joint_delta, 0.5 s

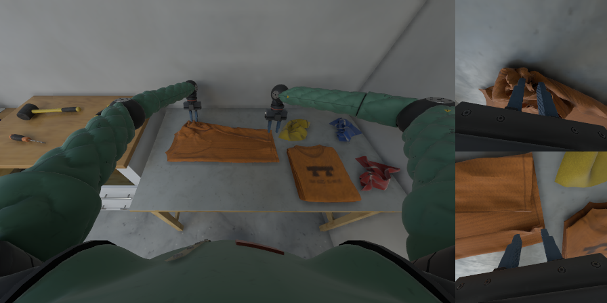R joints 77 44 -97 88 -85 88 -136, 774 -267 911, -34 0 -94, 0 -100 0, 36. L joints 72 17 -92 37 94 -95 20, 952 233 837, -43 0 -90, 0 -100 0, 22. Torso joints 803. Base. Head 0 53. Camera 142 -1 1553, 60 0 -80, 0 -100 0

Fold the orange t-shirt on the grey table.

R500500500499500500500500 L499499500497499501499500 B500500500 E500500
